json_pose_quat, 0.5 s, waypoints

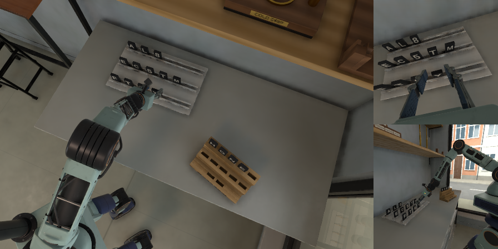R 536 424 98, 50 40 -77, 62 -79 0, 54. Base. Camera 408 -64 1147, 16 24 -96, 86 -51 1
{"arm": {"position": [0.536, 0.424, 0.098], "rotation": [0.114, -0.888, -0.306, -0.323], "gripper": 0.054}, "base": [0.000, 0.000, 0.000]}

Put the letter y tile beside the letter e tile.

{"arm": {"position": [0.536, 0.424, 0.081]}}
